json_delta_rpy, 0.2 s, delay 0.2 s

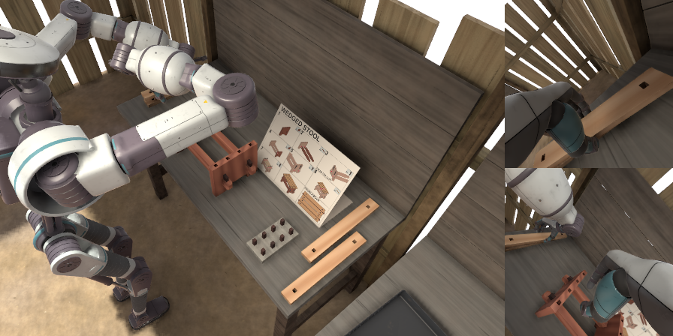R 484 133 334, 5 -18 -98, 96 26 0, 16, tips 21 32 153, 23 84 155, 8 54 93. L 691 467 75, -13 2 -99, -11 -99 -1, 47, tips 21 -25 153, 30 -91 154, 5 -92 154. Base. Camera 53 -949 1323, 37 48 -79, 79 -62 0

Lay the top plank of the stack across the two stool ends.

{"right": {"position": {"x": -0.6, "y": -42.5, "z": 22.7}, "rotation": {"roll": 1.5, "pitch": 0.7, "yaw": 1.7}}, "left": {"position": {"x": -14.8, "y": -35.2, "z": 26.2}, "rotation": {"roll": -0.1, "pitch": 0.2, "yaw": -6.1}, "grip": 0.27}}
